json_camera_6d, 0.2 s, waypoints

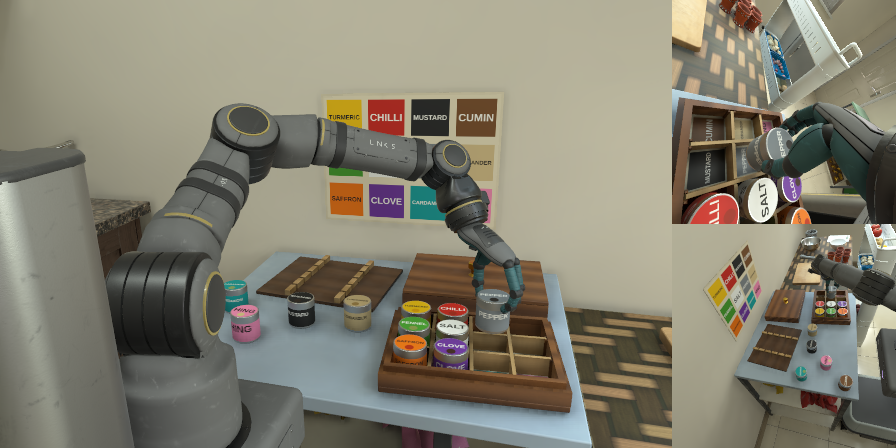R 240 112 808, 3 95 30, 53 24 -81, 43, tips 13 10 104, 18 66 105, 4 66 105. Base. Camera 478, -3 -95 -30
{"arm": {"position": [0.240, 0.112, 0.808], "rotation": [0.848, -0.180, 0.498, 0.529, 0.243, -0.813], "gripper": 0.043, "thumb": [0.013, 0.010, 0.104], "index": [0.018, 0.066, 0.105], "middle": [0.004, 0.066, 0.105]}, "base": [0.000, 0.000, 0.000]}

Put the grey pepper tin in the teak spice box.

{"arm": {"position": [0.240, 0.120, 0.812], "rotation": [0.848, -0.181, 0.498, 0.530, 0.243, -0.813], "gripper": 0.029, "thumb": [0.014, 0.024, 0.102], "index": [0.018, 0.058, 0.104], "middle": [0.004, 0.060, 0.104]}, "base": [0.000, 0.000, 0.000]}
